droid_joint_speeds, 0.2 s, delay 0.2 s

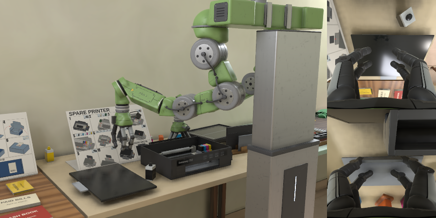R joints -13 36 12 39 147 105 70, 620 -71 20, 1 0 -100, -1 100 0, 85, tips 19 -48 147, 18 52 147, -18 30 146, -18 -30 146. L joints 28 -28 87 48 51 -137 22, 421 384 148, 0 1 -100, -100 2 0, 47, tips 18 31 146, 18 -31 146, -18 -32 146, -18 31 147. Torso joints 740. Base. Camera -897 1076 567, 81 -56 -17, -57 -82 0

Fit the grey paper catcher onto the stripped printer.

[0.09, -0.04, 0.02, 0.02, -0.01, 0.01, -0.09, 0.44, 0.000, -0.013, 0.000, 0.000, 0.015, 0.000, 0.000, 0.014, 0.000, 0.000, -0.010, -0.002, 0.00, 0.01, 0.00, 0.00, 0.00, 0.00, 0.00, 0.63, 0.000, 0.000, 0.000, 0.000, 0.000, 0.000, 0.000, 0.000, 0.000, 0.000, 0.000, 0.000, 0.000, 0.000, 0.000, 0.00]
